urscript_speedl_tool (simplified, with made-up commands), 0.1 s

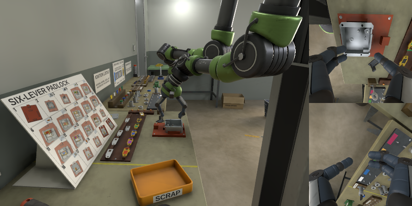R 121 264 1137, 0 100 0, -88 0 -47, 32, tips 0 -25 130, 12 24 131, -12 24 131. L 69 305 778, 1 100 0, -99 1 16, 63, tips 0 41 141, 12 -39 141, -12 -39 141. Base. Camera 372, -1 30 95, 100 2 0

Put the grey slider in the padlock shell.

right: speedl(in_tool([0.000, 0.000, 0.000, 0.00, 0.00, 0.00]), a=5)
right: rq_move(189)
right: set_thumb([0.000, 0.000, 0.000])
right: set_index([0.000, 0.000, 0.000])
right: set_middle([0.000, 0.000, 0.000])
left: speedl(in_tool([-0.180, 0.143, 0.015, -0.02, 0.01, 0.64]), a=5)
left: rq_move(165)
left: set_thumb([0.000, -0.046, -0.001])
left: set_index([0.000, 0.040, -0.002])
left: set_middle([0.000, 0.042, -0.004])
set_base([0.000, 0.000, 0.00])
